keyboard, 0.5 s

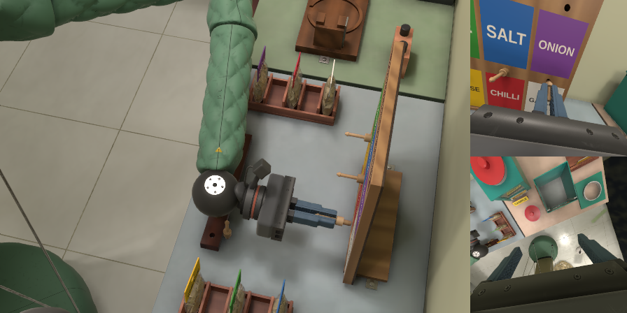R -149 723 172, 0 100 0, -43 0 -90, 110. L 161 1059 619, 97 3 -24, -24 0 -97, 7. Base. Camera 1950, 0 81 58, 100 1 0

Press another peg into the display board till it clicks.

L> d2 f1 l1 x7
